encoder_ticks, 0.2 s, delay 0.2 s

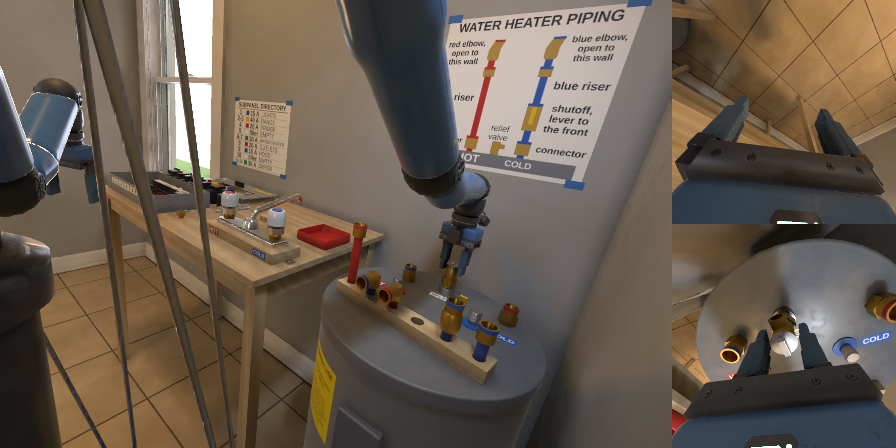R joints 34 44 43 0 -87 -171, 571 -552 78, 0 0 -100, -69 -72 0, 41. L joints 28 16 106 0 -115 -28, 475 430 160, 10 6 -99, 0 100 6, 94. Torso joints 702. Camera -224 -239 387, 96 3 -28, 7 -99 13
2439,2552,2538,2045,1053,105,41,2372,2225,3255,2048,742,1725,94,702

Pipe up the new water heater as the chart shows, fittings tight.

2439,2554,2534,2045,1055,109,17,2372,2225,3255,2049,742,1725,94,702
